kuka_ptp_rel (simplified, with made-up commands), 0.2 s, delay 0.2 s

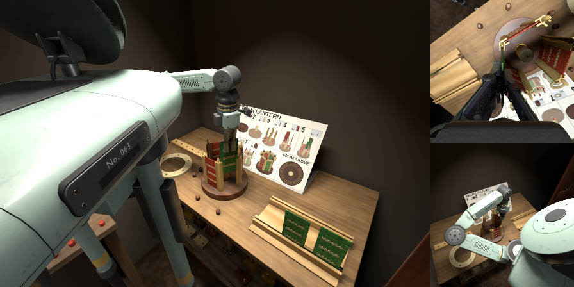R joints -26 112 62 126 55 98 -47, 454 -228 243, 0 1 -100, 87 49 1, 3. Torso joints 612. Base. Camera -148 -327 631, 83 21 -52, 20 -98 -7

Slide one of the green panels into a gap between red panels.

PTP_REL {A1 0.05, A2 -1.46, A3 3.99, A4 2.30, A5 3.65, A6 -2.65, A7 -0.70}
GRIP(0.0)
